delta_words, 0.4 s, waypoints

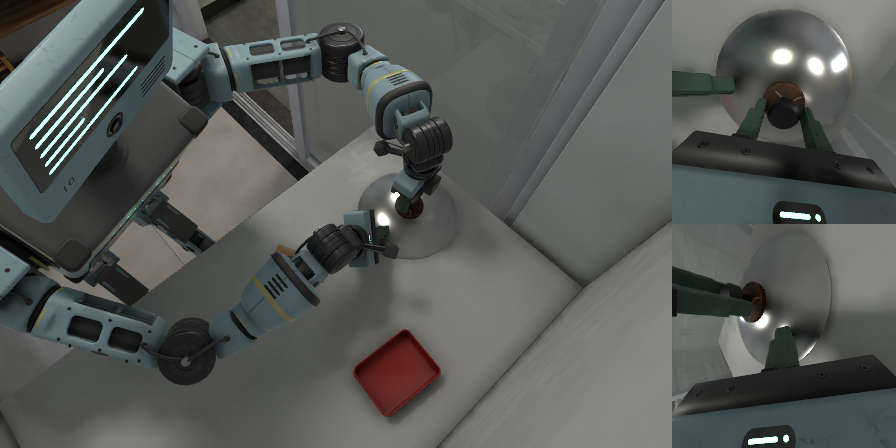R 92 939 473, 53 67 52, 10 56 -83, 0. L 154 907 535, -1 100 0, 65 0 76, 48. Base. Camera 976, -1 89 46, 100 1 0

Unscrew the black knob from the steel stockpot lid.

R down 8 tipleft 1 L right 1 near 1 ccw 43 close 20 B500500500
